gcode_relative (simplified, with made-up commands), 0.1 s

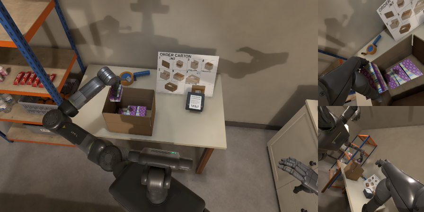R 378 -360 1173, 0 71 -71, 0 71 71, 96, tips 15 -36 106, 21 130 107, 4 131 108, -12 131 105, -30 124 85. L 340 557 1097, -15 -3 -99, -81 -56 14, 94, tips 15 8 124, 20 -101 125, 4 -100 125, -12 -101 122, -28 -96 106. Base. Camera -130 -96 2047, 46 34 -82, 60 -80 0

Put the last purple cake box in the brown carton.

T2 G91 G1 X0.0 Y0.0 Z0.0 A0.0 B0.0 C0.0 S78.8
